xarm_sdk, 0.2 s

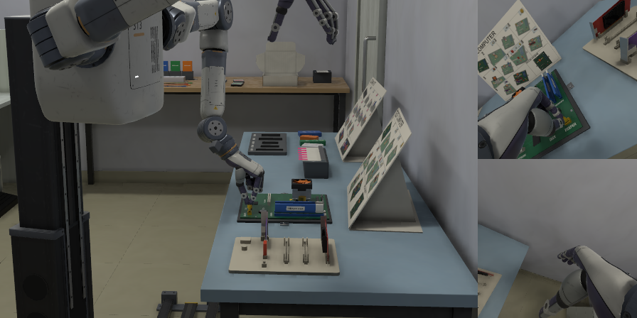R 451 17 1336, 0 0 -100, 100 0 0, 96, tips 15 -12 123, 21 106 124, 4 106 125, -13 107 122, -28 104 102. L 211 495 854, 0 0 -100, -97 -22 0, 0, tips 15 -41 124, 17 -52 126, 7 -44 68, -10 -41 60, -21 -40 55. Base. Camera 749 -1410 1431, -28 93 -23, 96 29 0
right.set_servo_cartesian([450.9, 16.9, 1336.2, 180.0, 0.0, 90.0])
right.set_gripper_position(850)
right.move_thumb(14.9, -12.0, 123.1)
right.move_index(21.1, 105.6, 124.2)
right.move_middle(3.9, 106.3, 125.3)
right.move_ring(-12.6, 106.7, 121.6)
right.move_little(-28.1, 104.4, 102.2)
left.set_servo_cartesian([210.7, 494.7, 853.8, 179.9, 0.0, -77.1])
left.set_gripper_position(0)
left.move_thumb(15.1, -41.3, 124.4)
left.move_index(16.9, -52.3, 125.8)
left.move_middle(6.5, -44.1, 67.9)
left.move_ring(-9.6, -40.8, 60.5)
left.move_little(-21.3, -40.2, 54.8)
base.move(0.0, 0.0, 0.0)

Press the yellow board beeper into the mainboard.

right.set_servo_cartesian([451.1, 17.1, 1336.1, 180.0, 0.0, 90.0])
left.set_servo_cartesian([210.7, 494.7, 846.8, 179.8, 0.1, -77.1])
left.set_gripper_position(1)
left.move_thumb(15.1, -50.3, 121.4)
left.move_index(17.9, -44.3, 122.8)
left.move_middle(6.5, -44.1, 68.4)
left.move_ring(-9.6, -41.0, 60.2)
left.move_little(-21.0, -40.2, 54.8)
base.move(0.0, 0.2, 0.0)
